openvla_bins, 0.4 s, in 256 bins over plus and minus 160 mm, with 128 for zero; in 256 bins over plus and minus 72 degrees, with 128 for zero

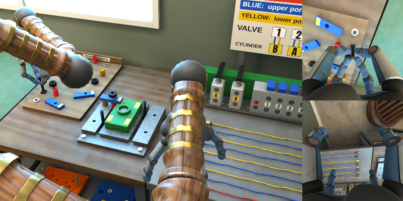R 92 175 966, 3 79 61, -34 -56 75, 195, tips 0 -110 179, 109 0 179, 0 109 179, -109 0 179. L -480 -96 1559, 3 80 61, -81 37 -46, 26, tips 0 22 179, 23 0 179, -1 -23 178, -23 0 179. Base. Camera 952, -3 -79 -61

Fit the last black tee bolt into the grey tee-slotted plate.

128 128 128 128 128 128 255 128 128 128 128 128 128 128 128 128 128 128 128 128 129 128 128 128 128 24 128 125 129 123 128 128 129 131 129 132 128 128 128 128 128
